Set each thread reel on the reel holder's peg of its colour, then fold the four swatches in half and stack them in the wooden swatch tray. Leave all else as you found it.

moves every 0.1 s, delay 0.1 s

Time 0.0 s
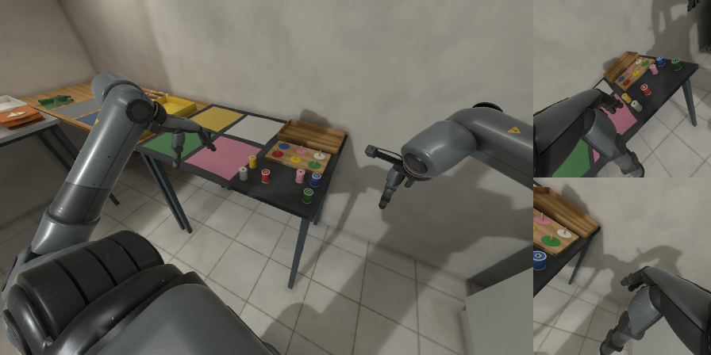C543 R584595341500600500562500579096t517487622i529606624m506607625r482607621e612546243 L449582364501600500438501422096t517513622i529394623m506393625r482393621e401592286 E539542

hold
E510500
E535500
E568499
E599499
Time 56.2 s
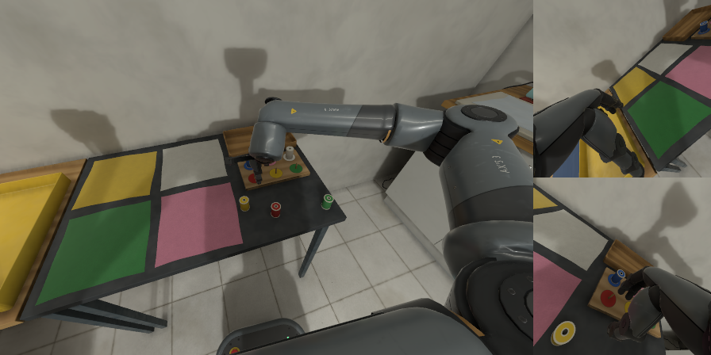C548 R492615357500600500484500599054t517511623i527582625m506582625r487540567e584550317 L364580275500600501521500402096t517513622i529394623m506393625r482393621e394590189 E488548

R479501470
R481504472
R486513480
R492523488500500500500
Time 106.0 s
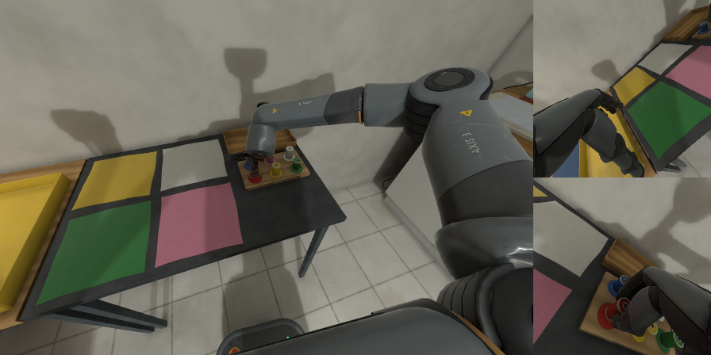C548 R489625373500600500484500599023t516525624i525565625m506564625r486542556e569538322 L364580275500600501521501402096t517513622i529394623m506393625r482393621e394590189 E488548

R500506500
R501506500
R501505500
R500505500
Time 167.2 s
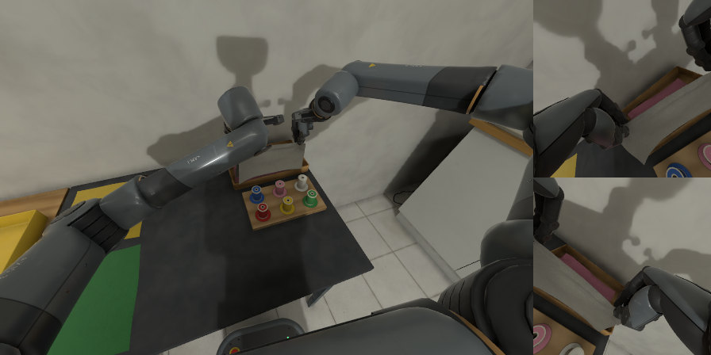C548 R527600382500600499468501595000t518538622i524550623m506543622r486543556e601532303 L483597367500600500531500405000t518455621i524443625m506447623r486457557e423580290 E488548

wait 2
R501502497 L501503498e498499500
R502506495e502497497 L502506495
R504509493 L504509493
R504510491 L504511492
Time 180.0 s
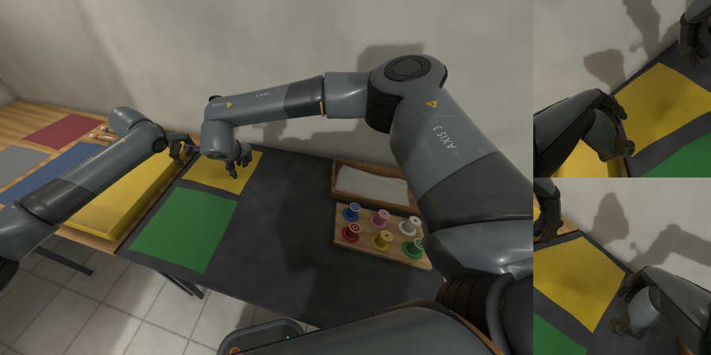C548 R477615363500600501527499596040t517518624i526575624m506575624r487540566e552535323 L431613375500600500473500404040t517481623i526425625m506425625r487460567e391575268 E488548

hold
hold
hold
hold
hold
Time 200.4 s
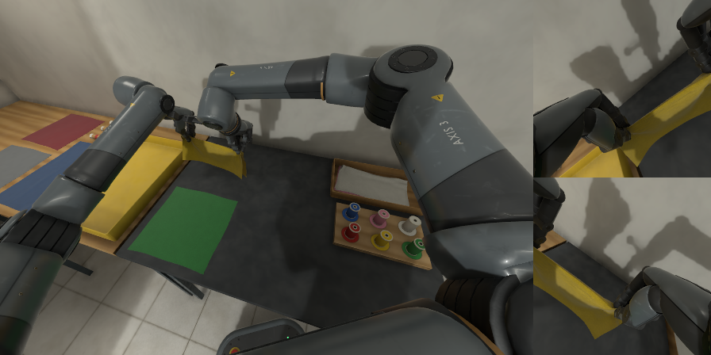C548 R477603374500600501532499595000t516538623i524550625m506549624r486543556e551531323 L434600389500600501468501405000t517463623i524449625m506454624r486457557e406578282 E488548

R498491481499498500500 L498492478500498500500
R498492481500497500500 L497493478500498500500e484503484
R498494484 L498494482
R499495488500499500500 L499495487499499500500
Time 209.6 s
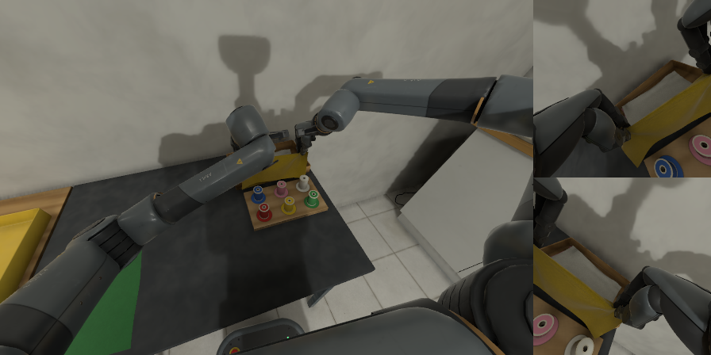C548 R530609379500600500469500595000t516538623i524549625m506549624r486543556e603532302 L486606365500600500531500405000t517463623i524449625m506454624r486457557e427589286 E488548

R498513504 L498513504
R498511507 L498511507501500500500
R497507510 L497508510
R496505512 L496505512
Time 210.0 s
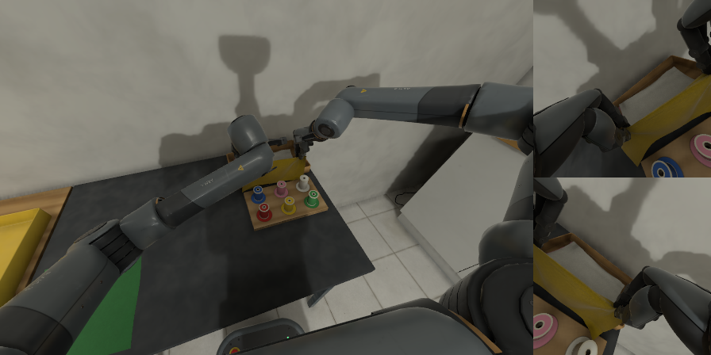C548 R529614381500600500469500595000t516538623i524549625m506549624r486543556e601535304 L486612366500600500531500405000t517463623i524449625m506454624r486457557e427591285 E488548

R495503514 L495503514
R495503514 L495503515
R495503515 L495503515
R496503514 L496503514
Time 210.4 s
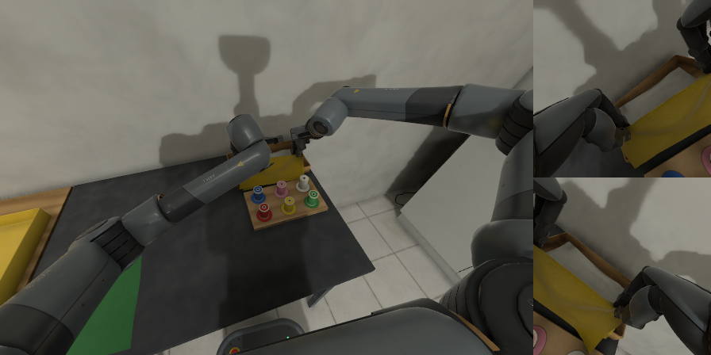C548 R527616386500600500469500595000t516538623i524549625m506549624r486543556e598537308 L484614372500600500531500405000t517463623i524449625m506454624r486457557e428590286 E488548

R496503514 L496503514
R496504514 L496504514e501493505
R495506513 L495506513
R495507513 L494507513
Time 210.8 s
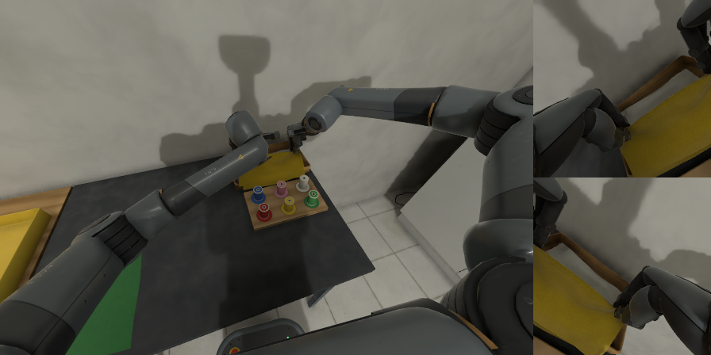C548 R526618393500600500469500595000t516538623i524549625m506549624r486543556e593539311 L482616378500600500531500405000t517463623i524449625m506454624r486457557e429587288 E488548

R495507513500500500500 L495507513
R496506513 L496506513
R497505510 L497505510
R498504507 L498504507
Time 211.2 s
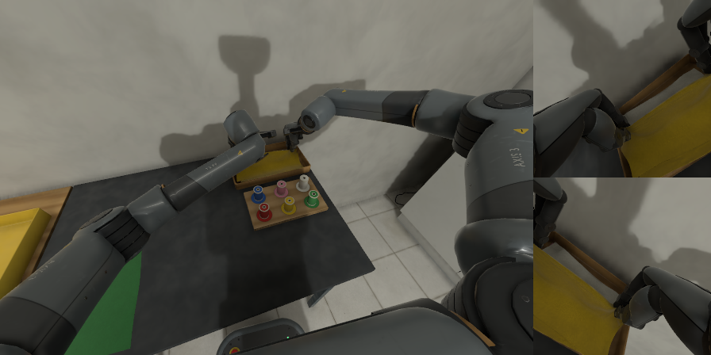C548 R524621398500600500469500595000t516538623i524549625m506549624r486543556e589543314 L480619384500600500531500405000t517463623i524449625m506454624r486457557e431586290 E488548

R499502503 L499502503
hold
hold
hold
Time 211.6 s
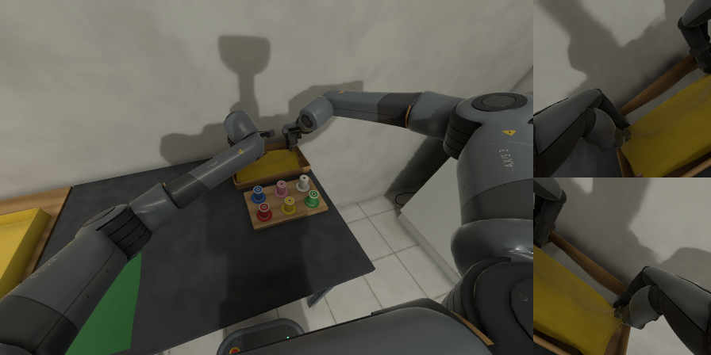C548 R523622400500600500469500595000t516538623i524549625m506549624r486543556e587544315 L479620386500600500531500405000t517463623i524449625m506454624r486457557e432585290 E488548

hold
R499501502 L499502502
R498503505499500499500 L498503505499500500500
R498506507 L498505507
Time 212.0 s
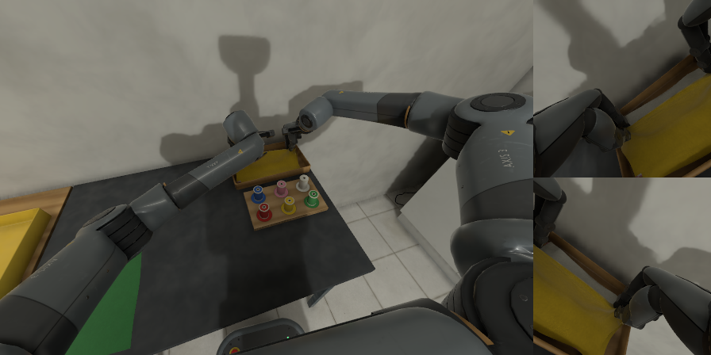C548 R523622401500600500469500595000t516538623i524549625m506549624r486543556e587544316 L479620387500600500531500405000t517463623i524449625m506454624r486457557e432585290 E488548

R498507508499500500500 L497506508499500500500
R498507508499500500500 L496507508498500500500
R498507509499500499500 L497506508
R497507508498500499500 L497507508499500500500
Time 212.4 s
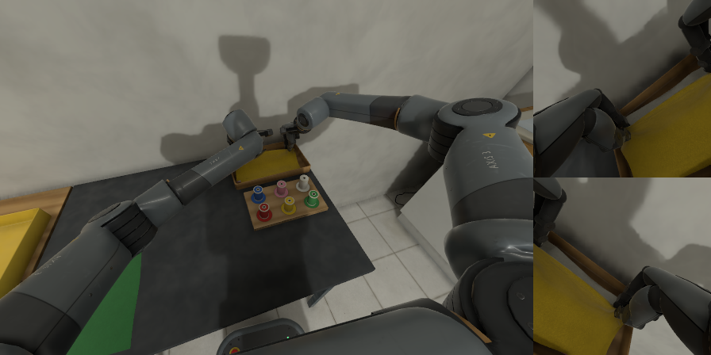C548 R522625404501600498469502595000t516538623i524549625m506549624r486543556e584547317 L478623390500600498531497405000t517463623i524449625m506454624r486457557e434584291 E488548

R497508508 L497508508499500500500
R498508508499500500500 L497508507498500499500
R498509507498500499500 L498508507498500499500
R498509507498500499500 L498508507498500499500
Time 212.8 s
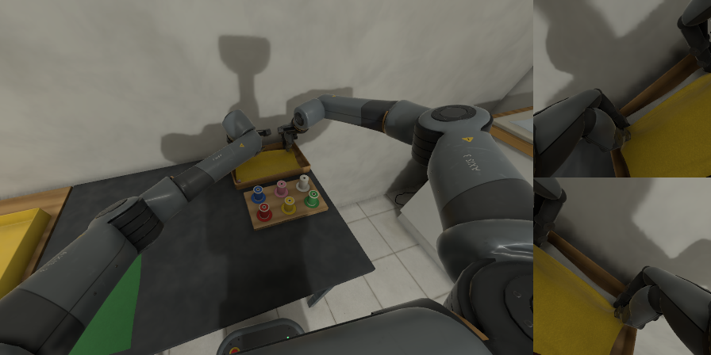C548 R521628408502600495469505595000t516538623i524550625m506549624r486543556e579551319 L477627393501600495531495405000t517463623i524449625m506454624r486457557e438582293 E488548

R498509506498500499500 L498509506498500499500
R498507505 L498507505
R499505503499500500500 L498504504499500500500
L499502501
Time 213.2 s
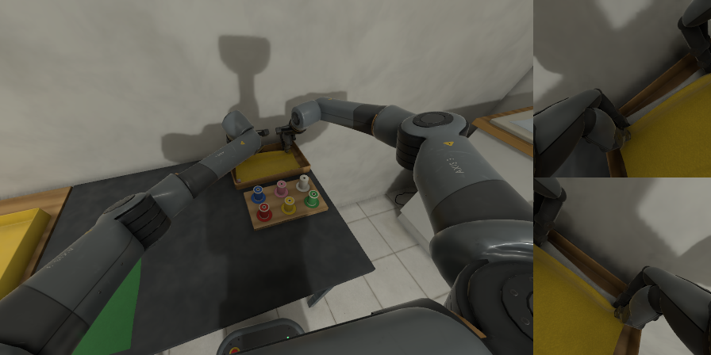C548 R520632410503600492469508595000t516538623i524550625m506549624r486543556e574555321 L476630396502600492531492405000t517463623i524449625m506454624r486457557e441581294 E488548

R500500500
hold
hold
R500500500
Rt505531486i499483492 Li498519491
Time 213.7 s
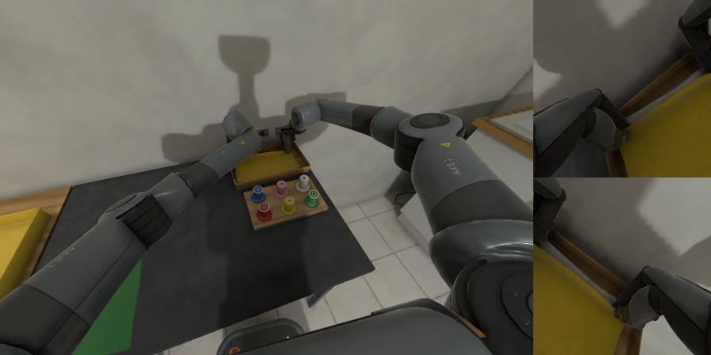C548 R520632410503600492469509595000t516538623i524550625m506549624r486543556e573556321 L476630396502600492531492405000t517463623i524449625m506454624r486457557e442580294 E488548

R500500500t504521491i499491496m500494495r500499502 Lt502480491i499510495m500505495r500501502
Rt502500498i501508500m500510499r500499505 Lt500499498i501491500m500488499r500502506
Rt501486500i502518501m500520500r500497507 Lt499513501i502483500m500478501r500502508
Rt501482501i502520499m500521500r500498507 Lt499518502i502479500m500476501r500500507
Rt500484502m500514501r500499505 Li501486500m500484501r500500505
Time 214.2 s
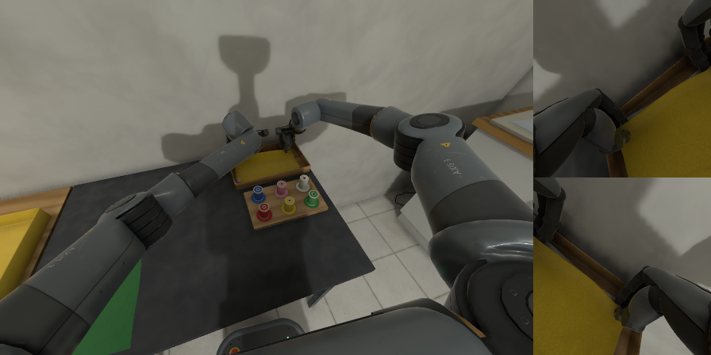C548 R520632410503600492469509595013t517533622i525561625m506563624r487540562e573556321 L476630396502600492531492405013t517467623i525438625m506438624r487460563e442580294 E488548

Rt500493501m500505501r500500503 Lt500507500i501495499m500494500
Ri500502500 Lt500501500
Rm500499500r500500501 Li500501500m500501500
Rt500501500
hold
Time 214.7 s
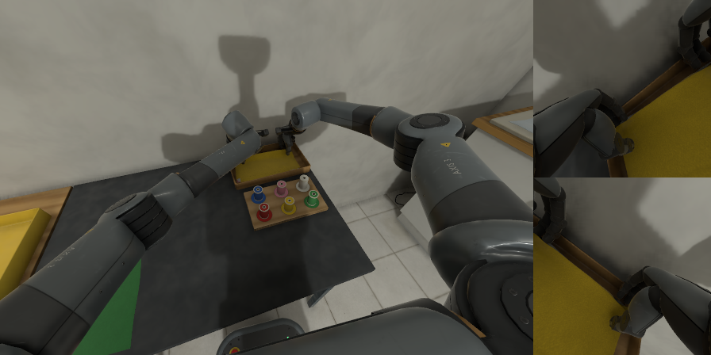C548 R520632410503600492469509595033t517522624i526572624m506571625r487540567e573556321 L476630396502600492531492405032t517477624i526429625m506429624r487460567e442580294 E488548

Ri500499500
hold
R500500501 L500500501
R499500502 L500500502
R499500502 L499500502
R500500502 L499500502
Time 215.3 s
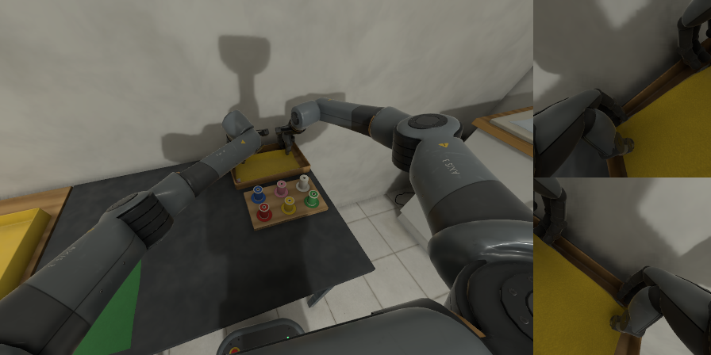C548 R519633411503600492469509595032t517523624i526571624m506571625r487540567e573556321 L476630396502600492531492405032t517477624i526429625m506429624r487460567e443580294 E488548

R500500502 L499499502
R499499502 L499499502
hold
hold
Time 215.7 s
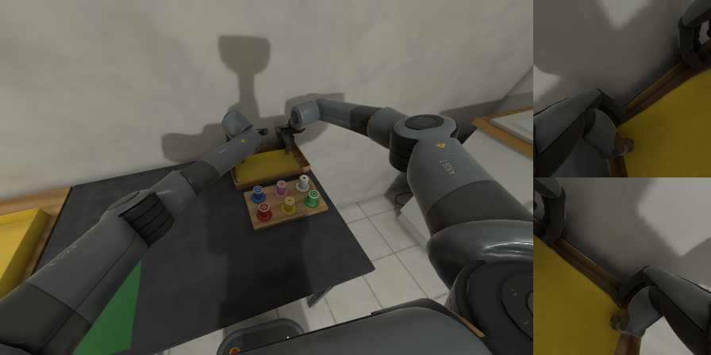C548 R519632412503600492469509595032t517523624i526571624m506571625r487540567e572557322 L476630397502600492531491405032t517477624i526429625m506429624r487460567e443579295 E488548

R500500500
hold
L500499500
R500496500 L500496500
R500491500501500500500 L500491500501500500500
R500486500502500500500 L500487500502500501500
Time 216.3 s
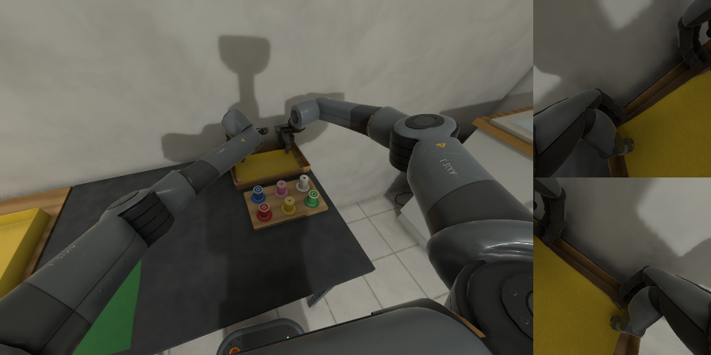C548 R519631412503600492469508595032t517523624i526571624m506571625r487540567e572556321 L476629397502600492531492405032t517477624i526429625m506429624r487460567e443579295 E488548

R500485499502500501500 L500484500502500501500
R500484498502500501500 L500483499502500500500
R500484497502500501500 L499484497502500500500
R499485494502500500500 L497486493502500501500
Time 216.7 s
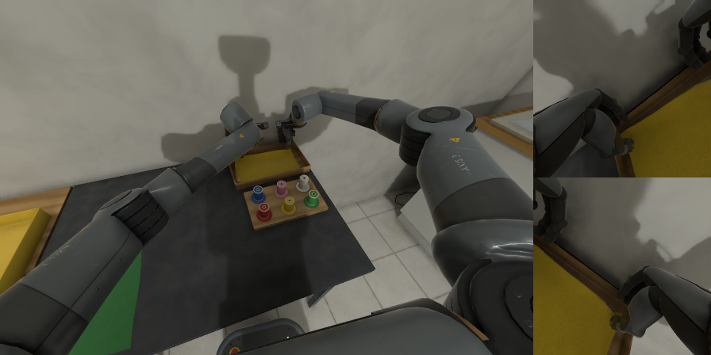C548 R519625412502600495469505595032t517523624i526571624m506571625r487540567e574553321 L476623397502600495531495405032t517477624i526429625m506429624r487460567e441579295 E488548

R498487491 L497488490
R498487489501500501500e509484496 L497488489501500500500e484502497
R499487489501500501500e510486496 L497488489502500500500
R499487489502500500500e510487495 L496488488
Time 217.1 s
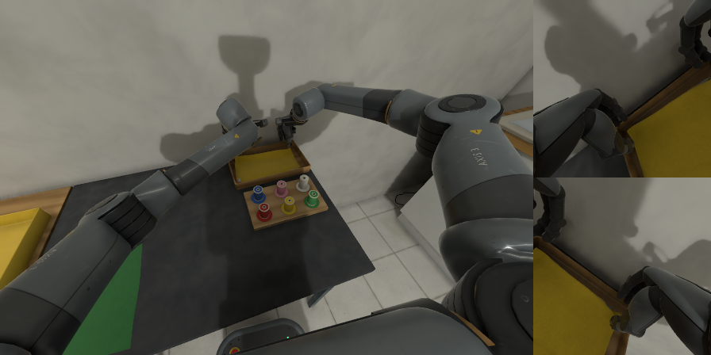C548 R519619408501600498469503595032t517523624i526571624m506571625r487540567e579547320 L474617393501600498531498405032t517477624i526429625m506429624r487460567e435580294 E488548

R498488489 L497489489501500501500
R498490492501500501500 L498490491
R499493495 L498493494
R499497497 L499497497
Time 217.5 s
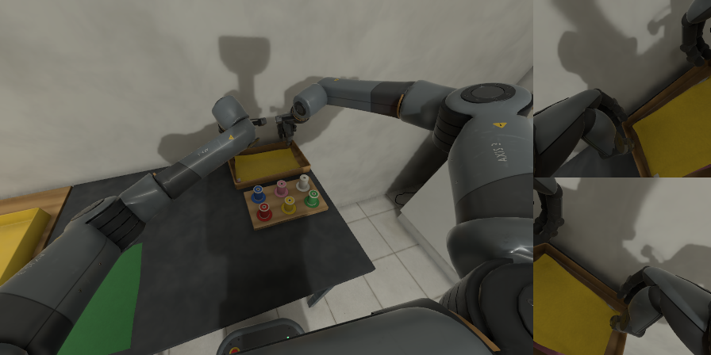C548 R518614404500600500469500595032t517523624i526571624m506571625r487540567e583542318 L473612389500600500531500405032t517477624i526429625m506429624r487460567e429581292 E488548

hold
hold
hold
hold
R495499492500502500500t500494500i501506500m500506500 L495500494500502500500t500505500i501495500m500495500
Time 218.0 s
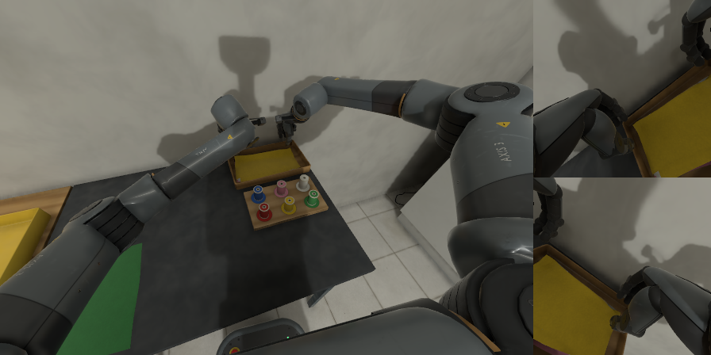C548 R518614403500600500469500595032t517523624i526571624m506571625r487540567e583541317 L473612389500600499531500405032t517477624i526429625m506429624r487460567e429581292 E488548

R489500483500504500500t500489500i501511500m500511500 L489500489500504500500t500511500i501489500m500489500
R483499476500505500500t500487500i501513500m500513500 L482500484500505500500t500513500i501487500m500487500
R479499471500506499500 L479500480500506499500
R478500469500506499500 L479500479500507499500
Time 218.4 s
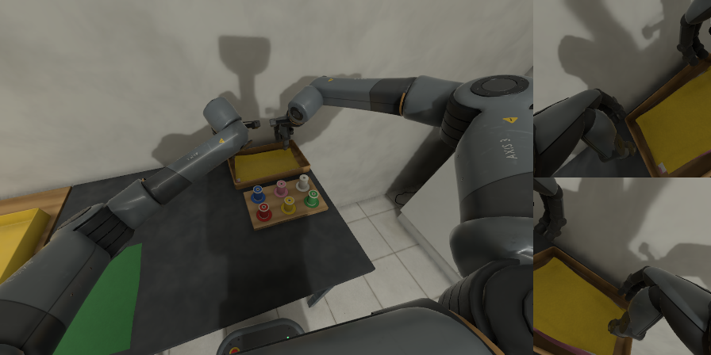C548 R514614397500600500474500597051t517513624i527581624m506581625r487540567e583538317 L468612385499600500526500403051t517486624i527419625m506419625r487460567e423584288 E488548

R478501469500506500500 L479500480500507500500
R478500469500507500500 L479501480500506500500
R479500469500507500500 L479501480499506500500e474503480
R478500469500507500500 L478501479499506500500
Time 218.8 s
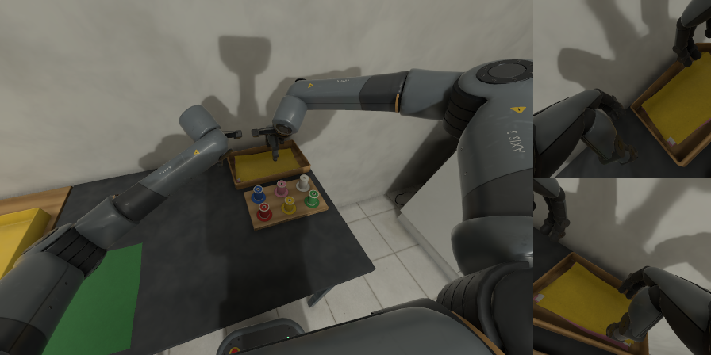C548 R505614384500600500483500599059t517509624i527585624m506585625r487540567e581534317 L459612376500600501517501401059t517491624i527415625m506415624r487460567e411588280 E488548

R478500469500507500500 L478500480500506500500
R478501469500506500500 L479500480500507500500
R479500470500506500500 L479500480499507500500
R479500469499506500500 L479501479499506500500
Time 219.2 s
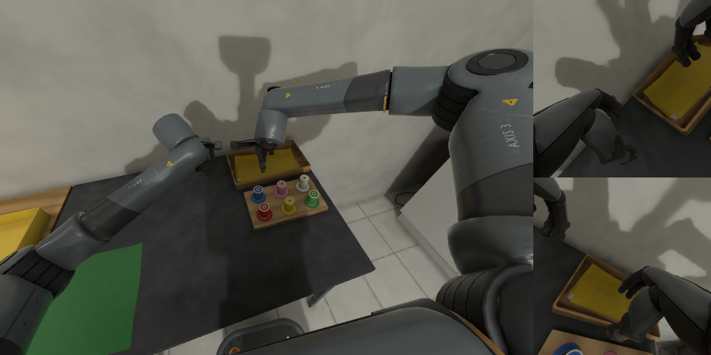C548 R496614371500600501493499600059t517509624i527585624m506585625r487540567e576531319 L450612367500600501507501400059t517491624i527415625m506415624r487460567e401589270 E488548

R478500469499506500500 L478500480500506499500
R478500469500507499500 L478500480500507499500
R478500469500507499500 L478500480499507500500
R478501469500506500500 L478501480499506500500
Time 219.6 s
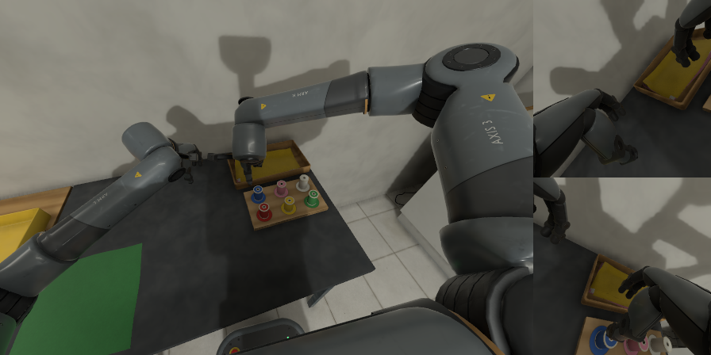C548 R486614357500600500503500600059t517509624i527585624m506585625r487540567e567531321 L440612358500600501497501400059t517491624i527415625m506415624r487460567e392589259 E488548

R478501470500506500500 L479500480500506500500
R479500469500506500500 L479500479500506500500
R478500468500507500500e469498501 L478500479499506500500
R478501469500507500500 L478501480499507500500
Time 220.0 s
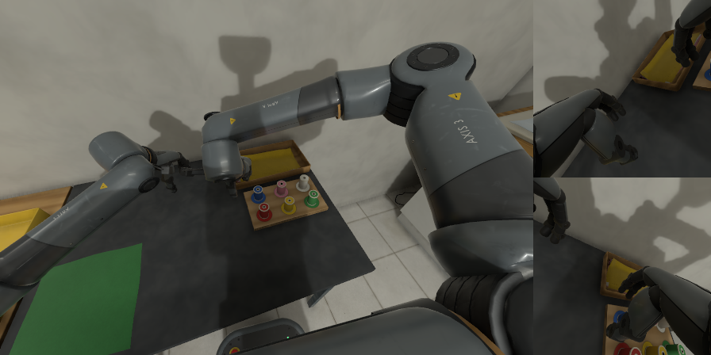C548 R477615344500600500513500599059t517509624i527585624m506585625r487540567e556531322 L431613349500600501487501401059t517491624i527415625m506415624r487460567e385586247 E488548

R479501470499506500500 L478501480500507500500
R479500470500506500500 L479500480500506499500
R479500470500506500500 L480500481500506499500
R483500475500505500500 L483500484500505500500
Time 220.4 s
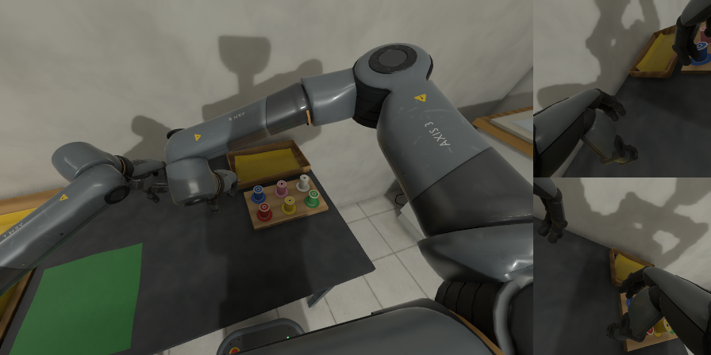C548 R468615330500600500523500597059t517509624i527585624m506585625r487540567e542531322 L422613340500600500477501403059t517491624i527415625m506415624r487460567e380582235 E488548

R488500483500504500500 L487500488499503500500
R494500491 L494500494499502500500
hold
hold
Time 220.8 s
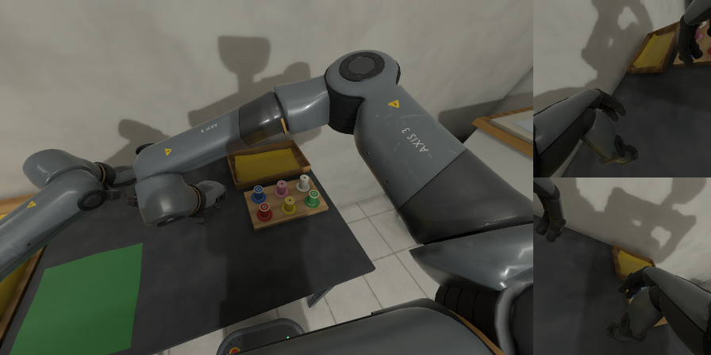C548 R463615322500600501528499596059t517509624i527585624m506585625r487540567e534533321 L417613335501600500472500404059t517491624i527415625m506415624r487460567e378578228 E488548

hold
hold
B500500503
B500500513
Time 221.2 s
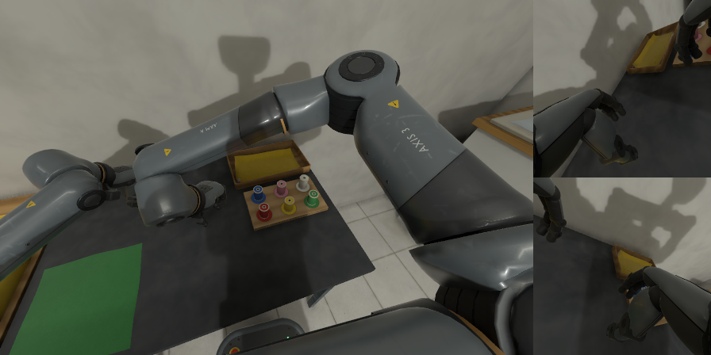C548 R462615322500600500528500596059t517509624i527585624m506585625r487540567e534533321 L416613335501600500472500404059t517491624i527415625m506415624r487460567e378578228 E488548

B500500527
R499500500 L499500499 B500500542
R498500499 B500500553
L498500498 B500500562
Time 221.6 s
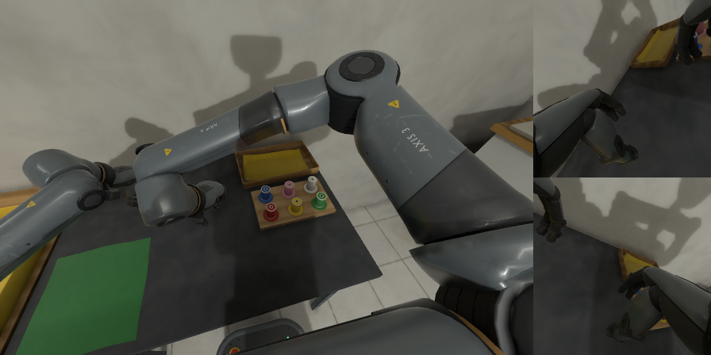C548 R462615322500600500528500596059t517509624i527585624m506585625r487540567e534533320 L416613335500600500472500404059t517491624i527415625m506415624r487460567e377578228 E488548

R499500499 B500500569
B500500573
B500500576
B500500576
